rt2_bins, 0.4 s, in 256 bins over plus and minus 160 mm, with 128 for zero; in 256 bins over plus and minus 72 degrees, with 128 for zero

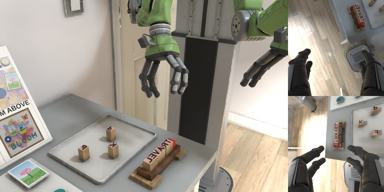R 404 58 166, 42 32 -85, -3 -93 -37, 59, tips 18 -38 147, 18 38 147, -18 37 146, -18 -38 147. L 364 323 209, 26 -14 -96, -47 -88 0, 126, tips 18 74 147, 18 -74 147, -18 -74 147, -18 74 147. Camera 1004 335 485, -78 -44 -45, -50 87 0

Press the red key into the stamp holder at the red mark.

1 128 128 128 128 128 128 134 128 128 128 128 128 128 128 128 128 128 128 128 128 128 128 128 128 128 0 128 128 128 128 128 128 128 128 128 128 128 128
